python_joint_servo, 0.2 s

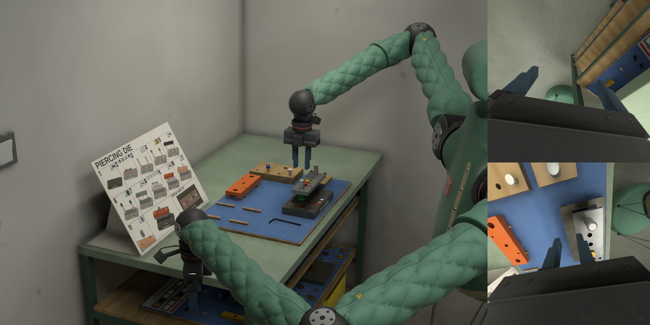R joints 8 111 -16 130 102 -71 -31, 501 -516 133, -1 1 -100, -91 42 1, 29. L joints 71 33 -75 95 74 -96 59, 814 91 -2, 0 0 -100, 0 -100 0, 110. Torso joints 586. Base. Camera 682 1642 960, 0 -94 -35, -100 0 0
right.servo_j([0.139, 1.935, -0.284, 2.276, 1.779, -1.234, -0.549])
right.gripper.move(0.029)
left.servo_j([1.238, 0.567, -1.303, 1.656, 1.294, -1.672, 1.036])
left.gripper.move(0.110)
torso.move(0.586)
base.move(0.000, 0.000, 0.000)

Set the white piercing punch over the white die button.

right.servo_j([0.192, 1.944, -0.386, 2.193, 1.783, -1.217, -0.666])
